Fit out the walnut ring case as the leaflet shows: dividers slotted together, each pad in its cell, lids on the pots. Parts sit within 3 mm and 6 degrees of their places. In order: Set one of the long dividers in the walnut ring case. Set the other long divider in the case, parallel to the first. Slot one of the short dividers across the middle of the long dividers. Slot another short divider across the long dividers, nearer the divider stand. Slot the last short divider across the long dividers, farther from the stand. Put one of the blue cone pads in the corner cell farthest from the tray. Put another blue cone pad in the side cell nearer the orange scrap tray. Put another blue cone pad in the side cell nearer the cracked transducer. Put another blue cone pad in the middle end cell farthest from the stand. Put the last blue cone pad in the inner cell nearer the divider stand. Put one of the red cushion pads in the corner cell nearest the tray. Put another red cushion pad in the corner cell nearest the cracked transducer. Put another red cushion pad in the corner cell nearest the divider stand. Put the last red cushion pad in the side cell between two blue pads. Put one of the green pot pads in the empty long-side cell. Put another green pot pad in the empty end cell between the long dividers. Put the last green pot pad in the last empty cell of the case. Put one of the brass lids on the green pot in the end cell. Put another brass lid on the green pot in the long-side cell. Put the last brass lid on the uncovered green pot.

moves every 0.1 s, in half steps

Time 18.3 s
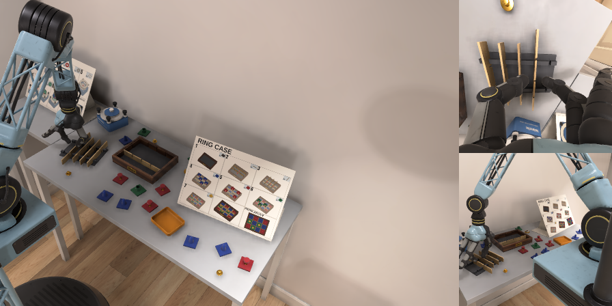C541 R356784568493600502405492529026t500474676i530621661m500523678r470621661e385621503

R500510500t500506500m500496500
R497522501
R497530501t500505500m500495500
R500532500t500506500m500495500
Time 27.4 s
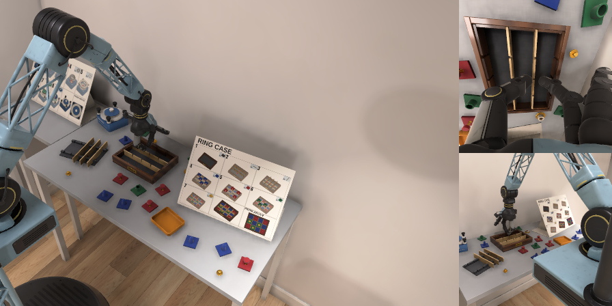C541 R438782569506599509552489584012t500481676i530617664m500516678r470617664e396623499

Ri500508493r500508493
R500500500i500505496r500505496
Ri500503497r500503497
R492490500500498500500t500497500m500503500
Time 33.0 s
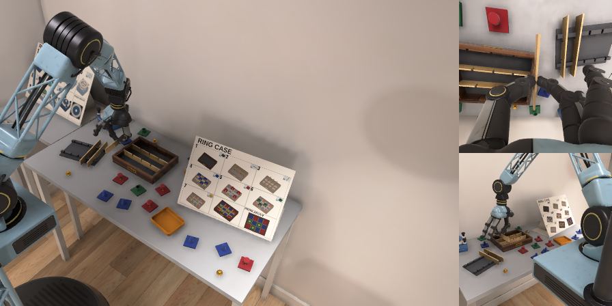C541 R411772564491600502411491545000t500489675i530598675m500510678r470598675e410620483

R624508484500514500500
R617514486500512500500
R606522489498510499500
R580528491498508499500
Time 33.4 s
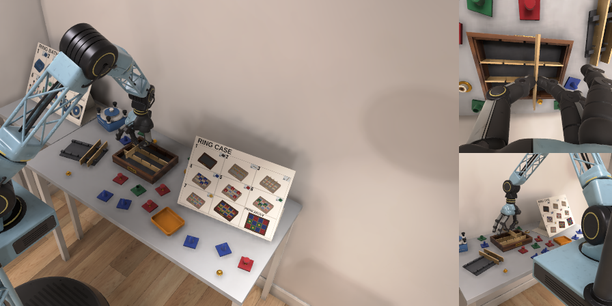C541 R433776561490600502415491552000t500489675i530595676m500510678r470595676e421625479

R550530494
R522524496
R506512500
R502502501
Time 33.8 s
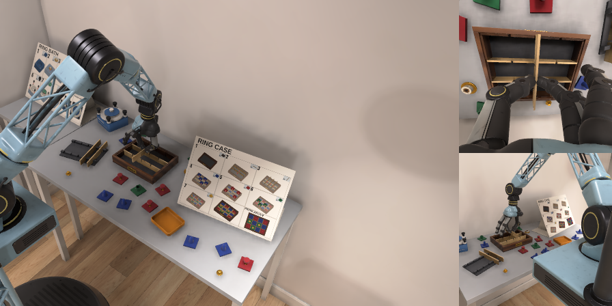C541 R438780561490600502416491553000t500489675i530595676m500510678r470595676e425629480

hold
hold
R501510498501500504500
R501518496501500509500
R503522497
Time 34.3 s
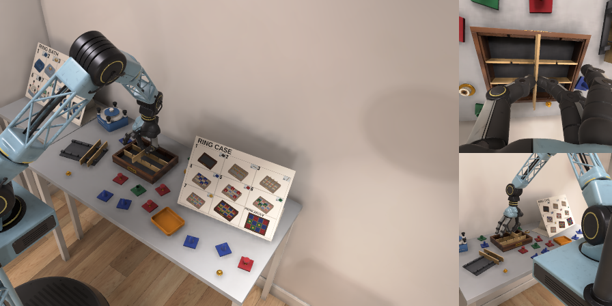C541 R438781561489599502416489553000t500489675i530595676m500510678r470595676e427631480

R502516501
R499510504
R502504507502500501500
R503502503504500499500
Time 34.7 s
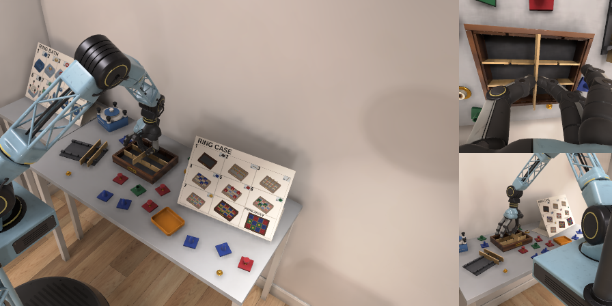C541 R438784561487599503416487553000t500489675i530595676m500510678r470595676e429633480

R502502501505500497500
R501504498
R498506499503500497500
R498506499
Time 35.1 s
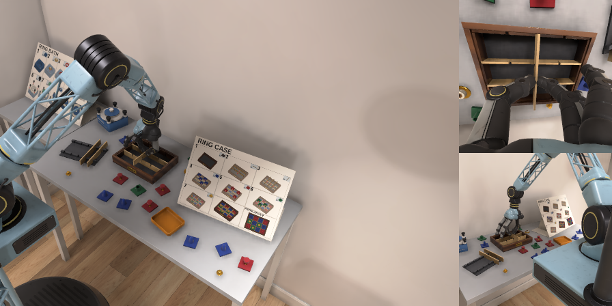C541 R439785561488599505416487553000t500489675i530595676m500510678r470595676e428632480

R500504500
R503504499
R503504499
R497504501
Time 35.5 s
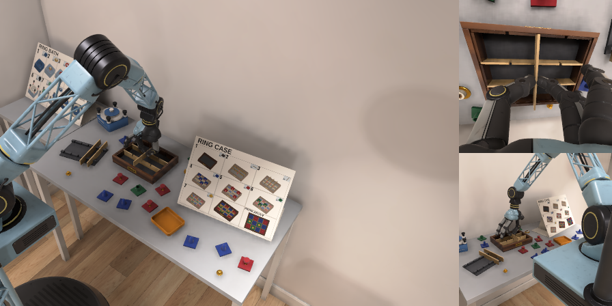C541 R439785561489599506416487553000t500489675i530595676m500510678r470595676e428632480

R495504503
R497504501
R501504498
hold
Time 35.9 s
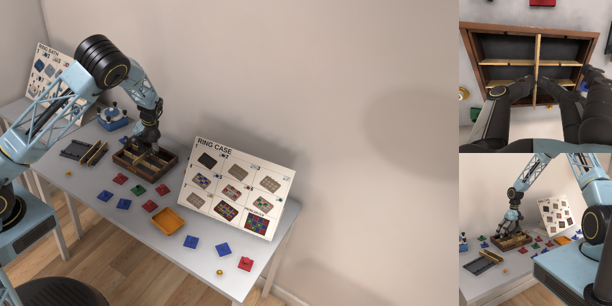C541 R438786561489599506416487553000t500489675i530595676m500510678r470595676e429633480

hold
hold
Rt500517492i500506497r500506497
Ri500512494r500512494
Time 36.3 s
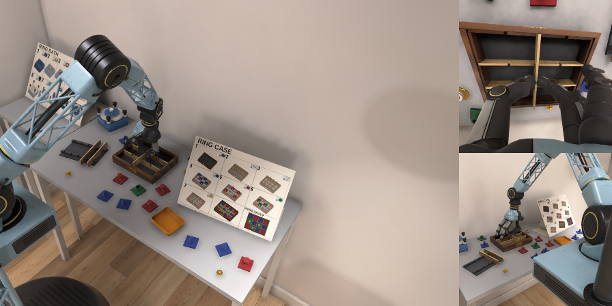C541 R438787561489599506416487553000t500489675i530596675m500510678r470596675e429633480

hold
Ri500511493r500511493
Ri500511493r500511493
Ri500511493r500511493
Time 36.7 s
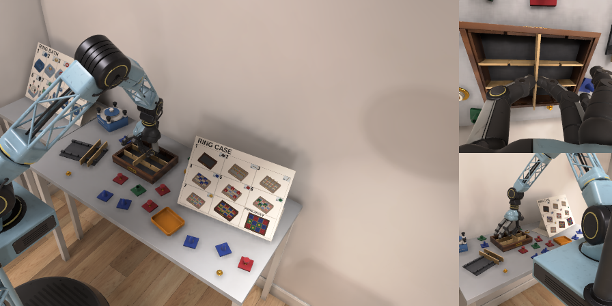C541 R438787561489599506416487553000t500489675i530608669m500510678r470608669e429633480

Ri500510493r500510493
Ri500509493r500509493
hold
hold
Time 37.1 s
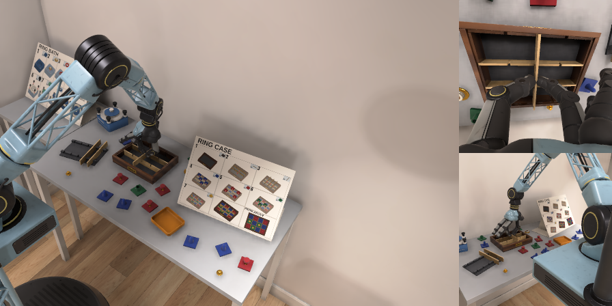C541 R438787561489599506416487553000t500489675i530622659m500510678r470622659e429633480

R500504500
R500510500
R500514500
R502514501
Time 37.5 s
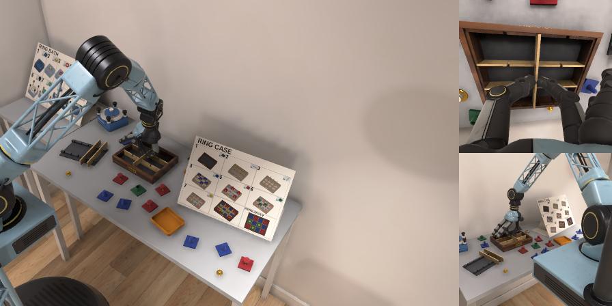C541 R438788561489599506416487553000t500489675i530623658m500510678r470623658e429634481

R500516500
R500518500
R502516501
R502512501
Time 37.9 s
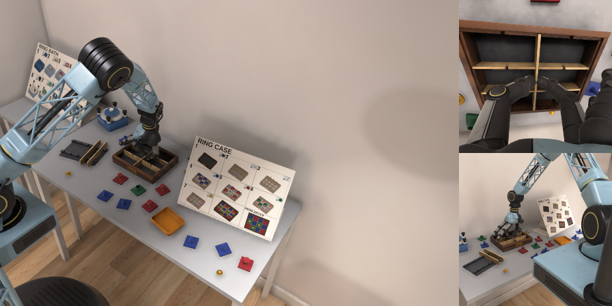C541 R438792561489599506416487553000t500489675i530623658m500510678r470623658e430636482

hold
hold
hold
Rt500513494i500502498m500478489r500502498
R500498500t500504498i500501499m500492497r500501499
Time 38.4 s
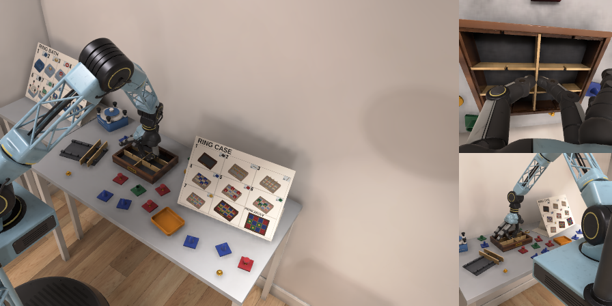C541 R438792561489599506416487553000t500489675i530623658m500510678r470623658e430636483

Rt500499500i500499500m500500501r500499500
Ri500499501m500501500r500499501
Rt500499500
R500498500m500500499
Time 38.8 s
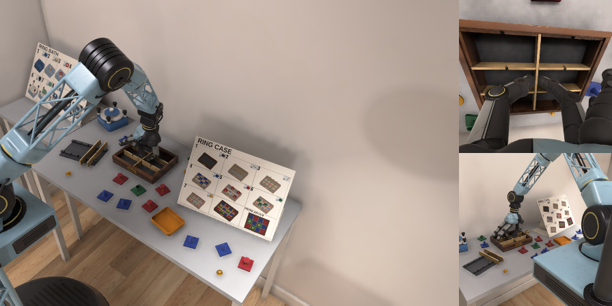C541 R438792561489599506416487553002t500487676i530623658m500513678r470623658e430636483

R500492500t500497499m500502499
R500484500t500494500m500505499
R500472500t500494500i500501499r500501499
R501462498m500503500
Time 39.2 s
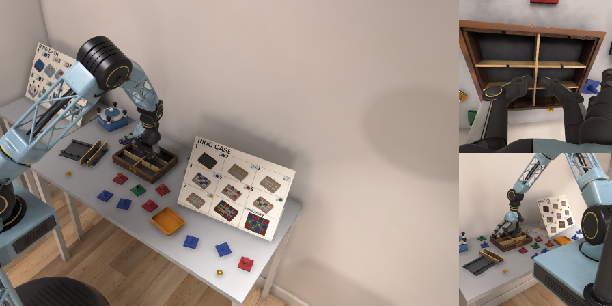C541 R438788561489599506416487553011t500482675i530623658m500517677r470623658e429634481

R501458498
R500462500i500501499r500501499
R497476501
hold
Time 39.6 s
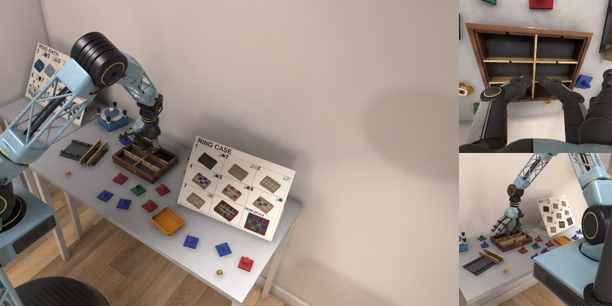C541 R438782561489599506416487553013t500481675i530624657m500517677r470624657e427630478

hold
hold
R485482502t500495500m500505500
R463466503500498500500t500493500m500506500
R427462507500492500500
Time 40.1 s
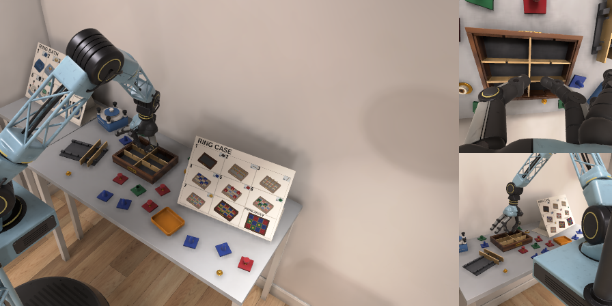C541 R435778561489599506416487552020t500478676i530624657m500520677r470624657e425627478

R399472509499488497500
R379482511499486497500
R373488511499484497500
R373498511499484497500
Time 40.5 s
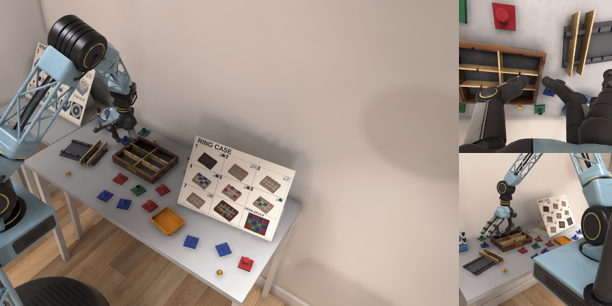C541 R410774564490599504410489543026t500474676i530624657m500523678r470624657e414621481

R375504512499482497500
R371510510499484497500
R376516510501484498500e453498542
R388528509501486498500e461508546
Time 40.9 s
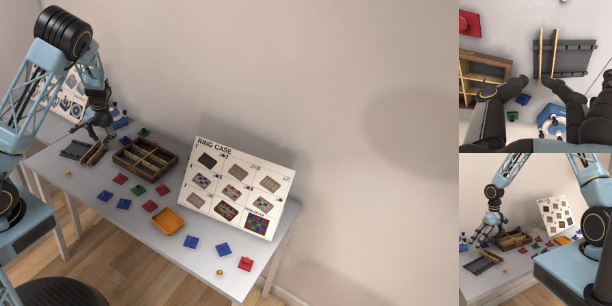C541 R385777566492600503406492533026t500474676i530624657m500523678r470624657e402618489

R408538507500490500500e466516548
R442540505500494500500
R470532503
R492520500
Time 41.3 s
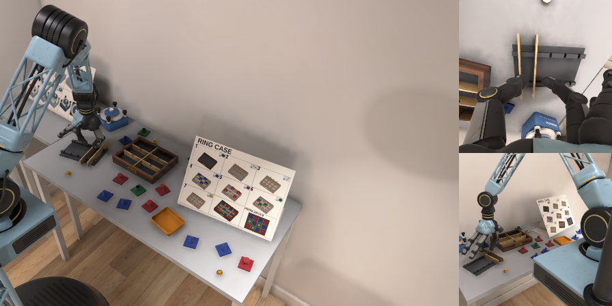C541 R374783567493600503405492529026t500474676i530624657m500523678r470624657e397622497

hold
hold
hold
hold
R499510502t500501500
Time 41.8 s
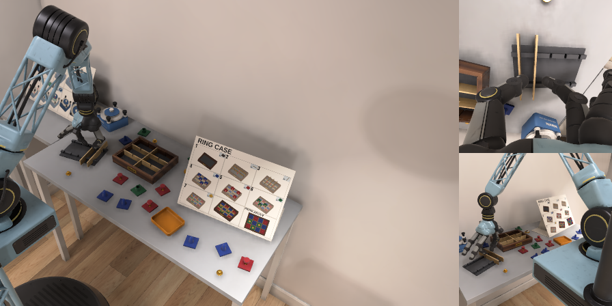C541 R374784566492600503405492529026t500474676i530624657m500523678r470624657e397622498

R499522502t500504500m500496500
R500534500
R500536500t500504500
R500530500t500504500m500496500
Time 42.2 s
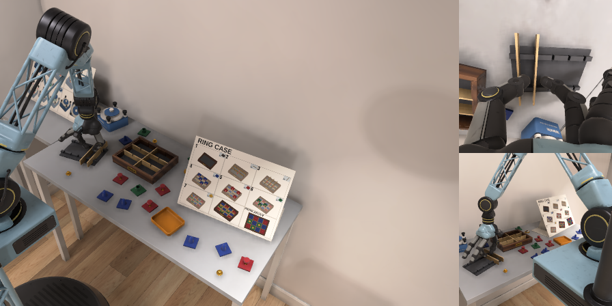C541 R374790567492600503405492529019t500478675i530624657m500520678r470624657e397625502

R500520500500500500500t500504500m500496500
Rt500503501
Rt500503501m500496501
Rt500503501m500496501
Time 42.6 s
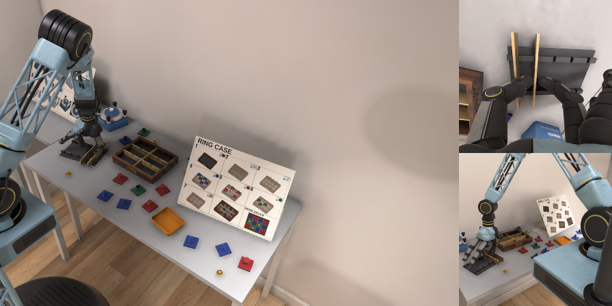C541 R374793567492600502405492529010t500483676i530624657m500516678r470624657e397627504

R500500500t500504500m500496500
Rt500505500m500494500
Rt500505500m500494500
Rt500505500
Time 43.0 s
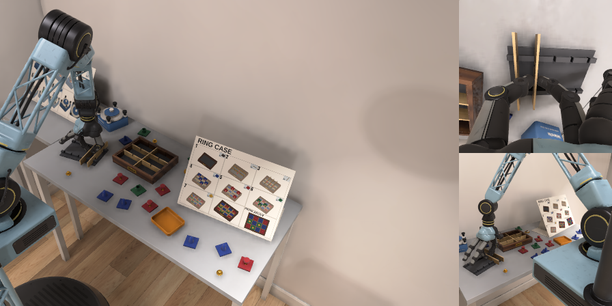C541 R374793567492600503405492529001t500487676i530624657m500511679r470624657e397627504

Rt500506497i500499502m500490495r500499502
Rt500512494i500496504m500479489r500496504
R500494500t500517490i500493506m500471483r500493506
R500480500t500517491i500493506r500493506
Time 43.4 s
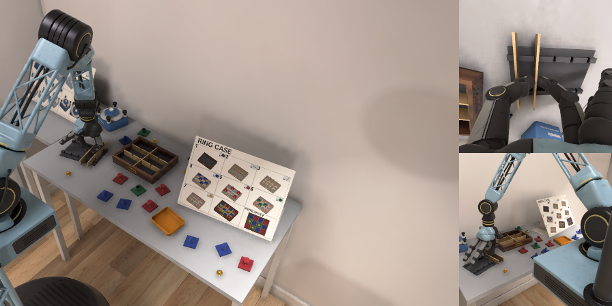C541 R374792567492600502405492529000t500488675i530621660m500510678r470621660e397627503

R504458499t500518491i500492506m500471484r500492506
R511436499500502500500i500492506r500492506
R535424501500506500500i500492506r500492506
R571426501497512501500i500492505r500492505
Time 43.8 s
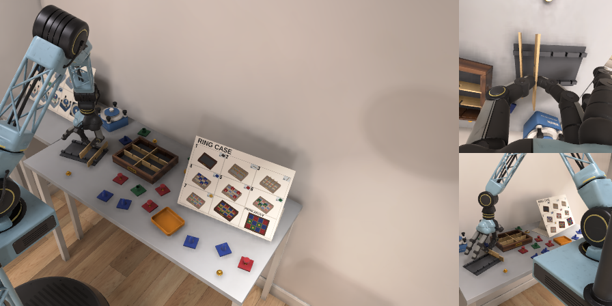C541 R377781567493600503405492530000t500489675i530612667m500509678r470612667e397620495

R606444502497516503500i500492505r500492505
R627464504497518503500i500492505r500492505
R633484503497520501500i500492505r500492505
R632496505497520501500
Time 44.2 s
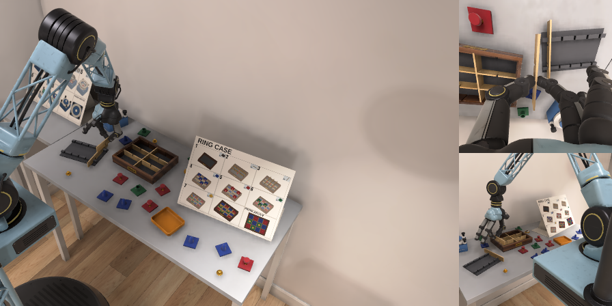C541 R400773567491600502410491542000t500489675i530603673m500509678r470603673e407620486

R629510504497518501500
R618522503499516502500
R592530501500512500500
R554534500
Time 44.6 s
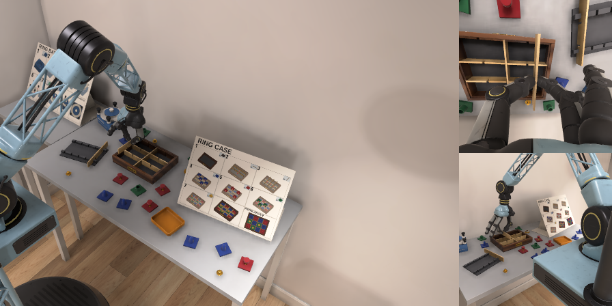C541 R423776568490599502415490552000t500489675i530599675m500509678r470599675e418626484

R525528499501502498500
hold
hold
hold
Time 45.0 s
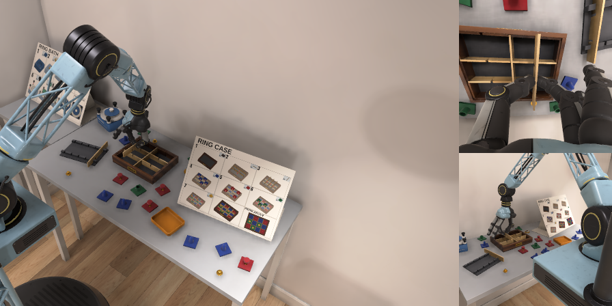C541 R426780568490600502415491553000t500489675i530599675m500509678r470599675e420629486

hold
R500512500501500504500
R502522501501500511500
R502524501
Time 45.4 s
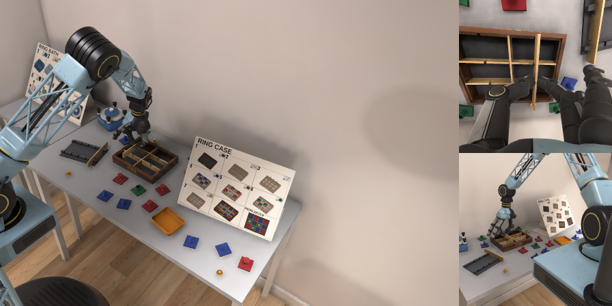C541 R426782568487599503416488553000t500489675i530599675m500509678r470599675e423631486

R504516501
R501508504
R504504508
R505502506504502499500
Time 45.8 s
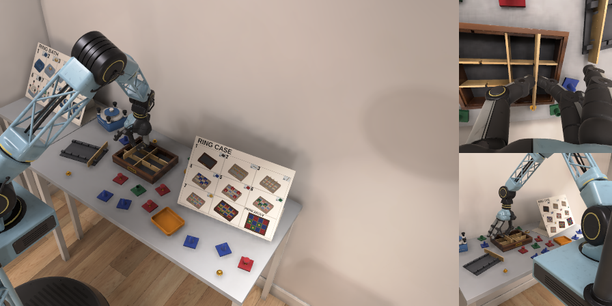C541 R427784569486599503416486552000t500489675i530599675m500509678r470599675e425633486

R500504500505500497500
R499504497505500497500
R499506497
R499504497503500499500
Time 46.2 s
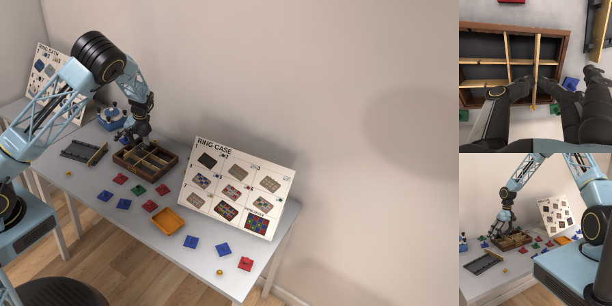C541 R427785569487599506416486552000t500489675i530599675m500509678r470599675e424633486

R501504498
R503504499
R503504497
R498502499
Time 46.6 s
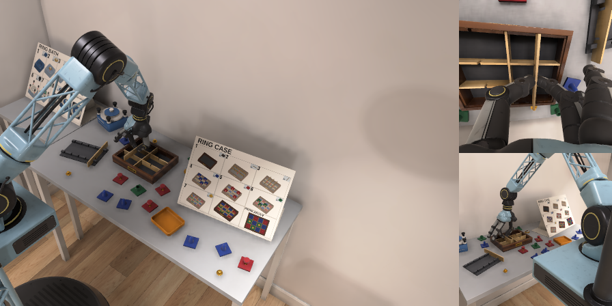C541 R427786569488599506416486552000t500489675i530599675m500509678r470599675e425633486

R493502502
R495504503
R500504500
hold
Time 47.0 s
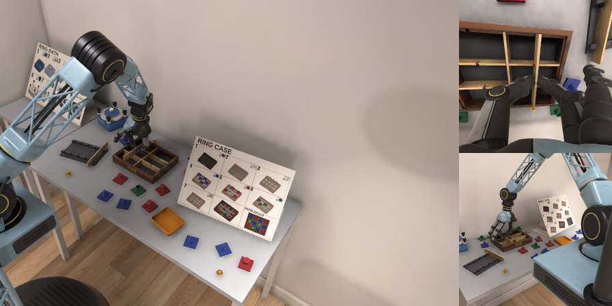C541 R427787569488599506416486552000t500489675i530599675m500509678r470599675e425633486

hold
hold
R500506500
R500512500
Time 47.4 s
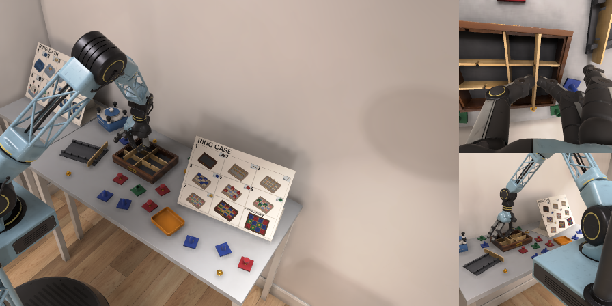C541 R427787569487599506416486552000t500489675i530599675m500509678r470599675e425633487

R500514500
R500512500
R500514500
R500518500
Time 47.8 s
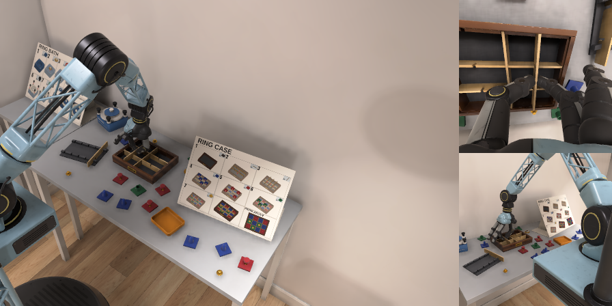C541 R427789569487599506416486552000t500489675i530599675m500509678r470599675e425635488

R500516500
R500512500
hold
hold
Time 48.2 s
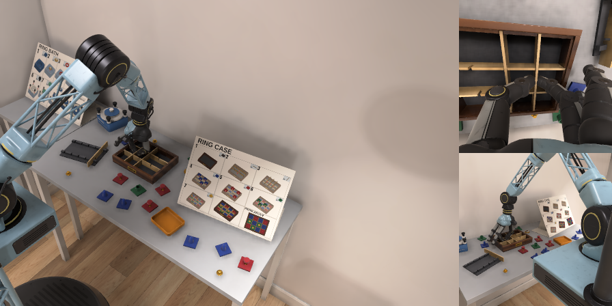C541 R427793569487599506416486552000t500489675i530599675m500509678r470599675e426636489

hold
Rt500513495m500478489
R500498500t500504498m500492497
Rt500499500m500501500
hold
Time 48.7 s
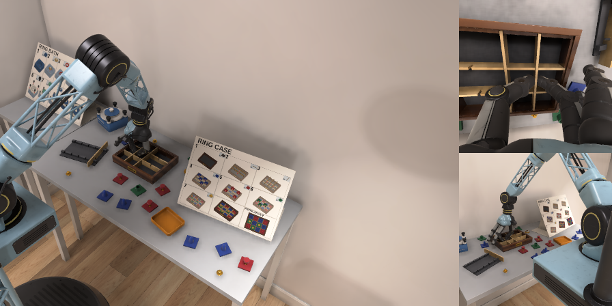C541 R427792569487599506416486552000t500488675i530599675m500510678r470599675e426636489

R500498500
Rt500500499m500500499
R500492500t500497499m500502499
R500486500t500494500i500508495m500506500r500508495
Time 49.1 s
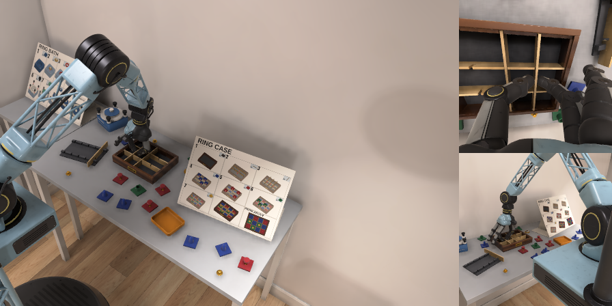C541 R427791569487599506416486552004t500485675i530599675m500513678r470599675e426636489

R501472498t500493500i500514491m500506500r500514491
R501462498t500496501i500519487m500504500r500519487
R500458500t500499501i500515489m500501500r500515489
R498462499i500512491r500512491
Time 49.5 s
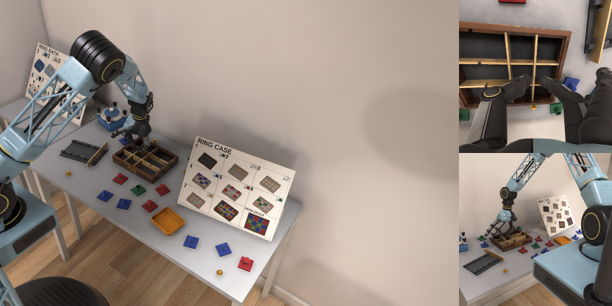C541 R427784569488599506416486552014t500480676i530618662m500517678r470618662e424632486

R500476500i500508494r500508494
R500490500
hold
Ri500501499r500501499
hold
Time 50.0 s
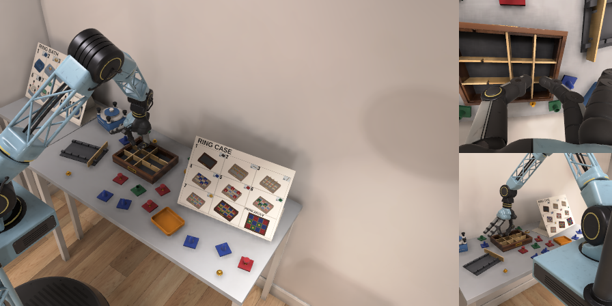C541 R427782569487599506416486552013t500481676i530623658m500517678r470623658e423630484

R494490498t500497500m500503500
R482474497500498500500t500493500i500502498m500506500r500502498
R458462495499494497500m500506500
R426464494499488497500
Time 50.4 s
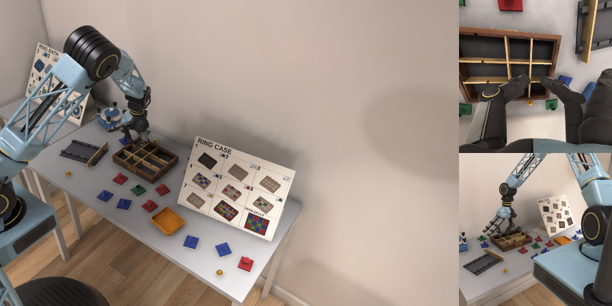C541 R423778568488599506415486551022t500476676i530623659m500522678r470623659e420627483

R400476492499484497500
R388488488499480496500
R385500487497480495500i500503497r500503497
R382512489497480495500
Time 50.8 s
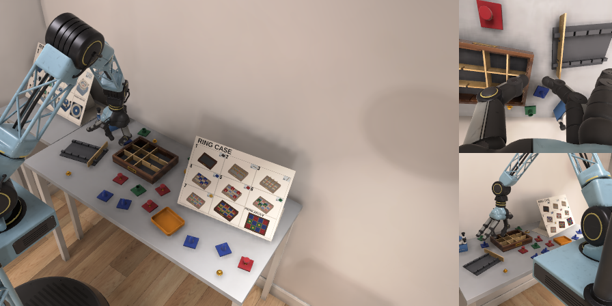C541 R402775566490599504409490540026t500474676i530623659m500523678r470623659e409620485

R394526490499482497500
R414538492501484498500
R444542493501490498500
R470538497
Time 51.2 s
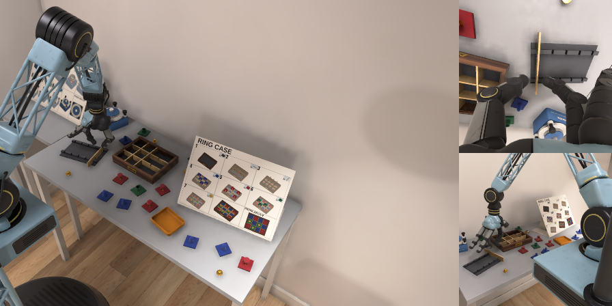C541 R384781564492600503405492530026t500474676i530622659m500523678r470622659e401620493

R488526498500498500500
hold
hold
hold
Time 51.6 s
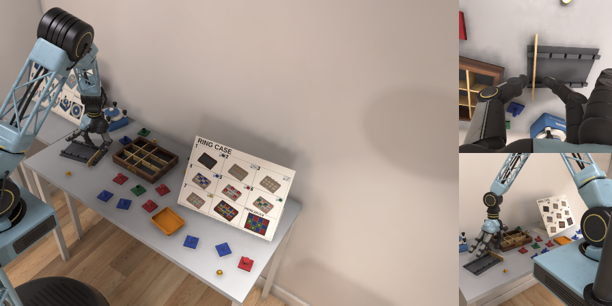C541 R383785564493600502405492529026t500474676i530622659m500523678r470622659e401622495

hold
R500510500t500502500i500502498m500498500r500502498
R501522498t500506500m500495500
R503532499
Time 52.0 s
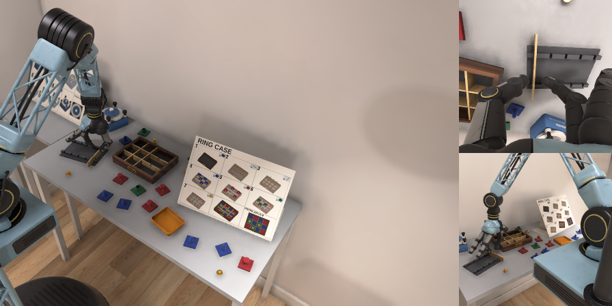C541 R383787564492600503405492529023t500476676i530622660m500522678r470622660e401623496

R503534499t500506500m500495500
R500528500t500506500m500495500
R498518499t500506500m500495500
R500508500t500506500m500495500
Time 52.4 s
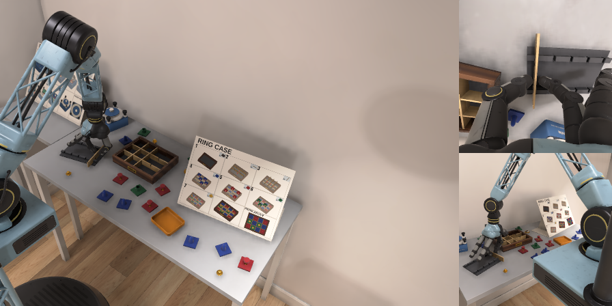C541 R383792564492600502405492529010t500483676i530621660m500516678r470621660e402626500

Rt500506500m500495500
Rt500506500m500495500
Rt500505500m500495500
Rt500504498m500494497
